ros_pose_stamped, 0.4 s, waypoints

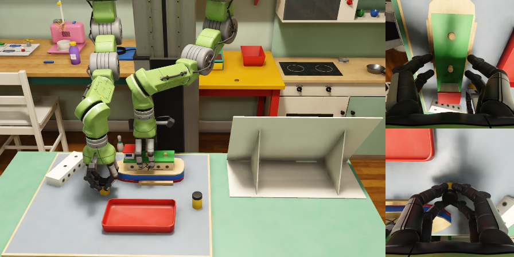R 537 -152 824, 0 0 -100, 3 -100 0, 5, tips 19 -9 146, 18 11 146, -18 7 146, -18 -6 146. L 446 -25 864, 0 0 -100, 100 2 0, 66, tips 19 41 147, 18 -41 147, -18 -41 146, -18 41 147. Base. Camera 1451 144 1585, -85 -2 -52, -2 100 0
right_pose: {position: {x: 0.5370, y: -0.1520, z: 0.8236}, orientation: {x: 1.000, y: 0.016, z: 0.000, w: 0.002}}
right_gripper: {position: 0.0048}
right_thumb: {thumb_x: 0.0191, thumb_y: -0.0095, thumb_z: 0.1457}
right_index: {index_x: 0.0184, index_y: 0.0113, index_z: 0.1457}
right_middle: {middle_x: -0.0184, middle_y: 0.0074, middle_z: 0.1461}
right_ring: {ring_x: -0.0184, ring_y: -0.0062, ring_z: 0.1463}
left_pose: {position: {x: 0.4458, y: -0.0254, z: 0.8641}, orientation: {x: -0.699, y: -0.715, z: 0.001, w: 0.001}}
left_gripper: {position: 0.0664}
left_thumb: {thumb_x: 0.0188, thumb_y: 0.0413, thumb_z: 0.1466}
left_index: {index_x: 0.0184, index_y: -0.0411, index_z: 0.1466}
left_middle: {middle_x: -0.0184, middle_y: -0.0413, middle_z: 0.1464}
left_ring: {ring_x: -0.0184, ring_y: 0.0411, ring_z: 0.1467}
base: {forward: 0.0000, left: 0.0000, turn_left: 0.000}

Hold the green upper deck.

right_pose: {position: {x: 0.5371, y: -0.1520, z: 0.8231}, orientation: {x: 1.000, y: 0.016, z: 0.000, w: 0.002}}
right_gripper: {position: 0.0114}
right_thumb: {thumb_x: 0.0194, thumb_y: -0.0135, thumb_z: 0.1459}
right_index: {index_x: 0.0184, index_y: 0.0149, index_z: 0.1460}
right_middle: {middle_x: -0.0184, middle_y: 0.0111, middle_z: 0.1463}
right_ring: {ring_x: -0.0184, ring_y: -0.0099, ring_z: 0.1464}
left_pose: {position: {x: 0.4459, y: -0.0253, z: 0.8643}, orientation: {x: -0.699, y: -0.715, z: 0.001, w: 0.001}}
left_gripper: {position: 0.0410}
left_thumb: {thumb_x: 0.0188, thumb_y: 0.0336, thumb_z: 0.1467}
left_index: {index_x: 0.0184, index_y: -0.0334, index_z: 0.1466}
left_middle: {middle_x: -0.0184, middle_y: -0.0335, middle_z: 0.1464}
left_ring: {ring_x: -0.0184, ring_y: 0.0334, ring_z: 0.1467}
base: {forward: -0.0001, left: 0.0000, turn_left: 0.000}
